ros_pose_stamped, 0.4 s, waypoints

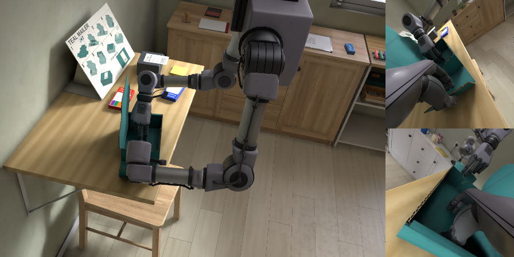R 398 -50 998, 7 1 -100, -1 100 1, 56, tips 15 11 125, 24 82 126, 5 83 125, -11 40 66, -27 38 59. L 370 191 1037, 6 1 -100, -8 100 0, 19, tips 15 -30 124, 22 -63 125, 5 -65 125, -11 -40 66, -27 -38 59. Base. Camera 232 1193 2133, -2 -76 -66, -99 -6 10
right_pose: {position: {x: 0.3981, y: -0.0497, z: 0.9979}, orientation: {x: -0.007, y: 0.999, z: 0.004, w: 0.034}}
right_gripper: {position: 0.0565}
right_thumb: {thumb_x: 0.0153, thumb_y: 0.0112, thumb_z: 0.1247}
right_index: {index_x: 0.0237, index_y: 0.0824, index_z: 0.1256}
right_middle: {middle_x: 0.0050, middle_y: 0.0829, middle_z: 0.1250}
right_ring: {ring_x: -0.0113, ring_y: 0.0400, ring_z: 0.0657}
right_little: {little_x: -0.0270, little_y: 0.0375, little_z: 0.0591}
left_pose: {position: {x: 0.3698, y: 0.1907, z: 1.0375}, orientation: {x: -0.041, y: 0.999, z: 0.002, w: 0.029}}
left_gripper: {position: 0.0187}
left_thumb: {thumb_x: 0.0149, thumb_y: -0.0301, thumb_z: 0.1243}
left_index: {index_x: 0.0219, index_y: -0.0629, index_z: 0.1252}
left_middle: {middle_x: 0.0050, middle_y: -0.0648, middle_z: 0.1254}
left_ring: {ring_x: -0.0113, ring_y: -0.0399, ring_z: 0.0660}
left_little: {little_x: -0.0270, little_y: -0.0375, little_z: 0.0595}
base: {forward: 0.0000, left: 0.0000, turn_left: 0.000}

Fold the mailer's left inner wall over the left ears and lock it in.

right_pose: {position: {x: 0.3968, y: -0.0510, z: 0.9877}, orientation: {x: -0.005, y: 0.999, z: -0.001, w: 0.036}}
right_gripper: {position: 0.0618}
right_thumb: {thumb_x: 0.0143, thumb_y: 0.0083, thumb_z: 0.1248}
right_index: {index_x: 0.0237, index_y: 0.0874, index_z: 0.1256}
right_middle: {middle_x: 0.0050, middle_y: 0.0831, middle_z: 0.1250}
right_ring: {ring_x: -0.0117, ring_y: 0.0400, ring_z: 0.0658}
right_little: {little_x: -0.0266, little_y: 0.0375, little_z: 0.0586}
left_pose: {position: {x: 0.3695, y: 0.1892, z: 1.0377}, orientation: {x: -0.040, y: 0.999, z: 0.002, w: 0.029}}
left_gripper: {position: 0.0084}
left_thumb: {thumb_x: 0.0159, thumb_y: -0.0380, thumb_z: 0.1221}
left_index: {index_x: 0.0218, index_y: -0.0589, index_z: 0.1242}
left_middle: {middle_x: 0.0050, middle_y: -0.0599, middle_z: 0.1234}
left_ring: {ring_x: -0.0113, ring_y: -0.0399, ring_z: 0.0630}
left_little: {little_x: -0.0270, little_y: -0.0375, little_z: 0.0564}
